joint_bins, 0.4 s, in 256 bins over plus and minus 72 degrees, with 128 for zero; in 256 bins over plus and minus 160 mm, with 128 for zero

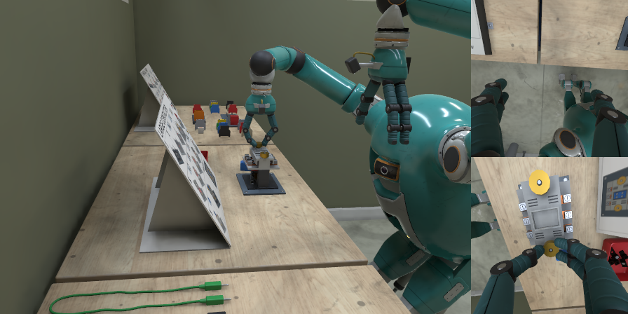R joints 146 58 -95 92 119 -90 68, 516 -102 124, -1 -1 -100, 99 -12 -1, 15, tips 0 -16 145, 12 15 146, -12 17 146. L joints 35 140 22 96 -38 104 -59, 374 315 275, 0 0 -100, 0 -100 0, 126, tips 0 75 145, 12 -74 147, -12 -74 147. Torso joints 347. Base. Camera 761 980 443, -15 -94 -32, -99 15 3

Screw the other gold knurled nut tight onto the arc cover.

137 127 114 128 135 136 213 2 128 128 128 128 128 128 128 128 128 128 128 128 128 128 128 128 255 128 128 128 128 128 128 128 128 128 128 128 128 128
